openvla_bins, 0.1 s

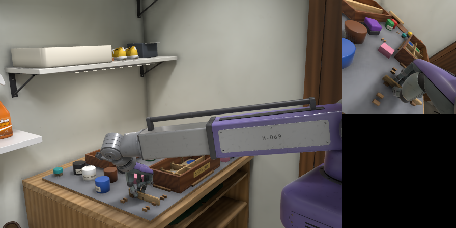R -113 269 1090, 3 97 22, 59 -20 78, 8, tips 15 36 122, 24 59 122, 7 60 123, -8 31 78, -18 32 70. Base. Camera 535, -3 -97 -22

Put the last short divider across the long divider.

128 128 128 128 128 128 2 128 129 128 128 126 128 128 126 128 128 128 128 128 128 128 128 128 128
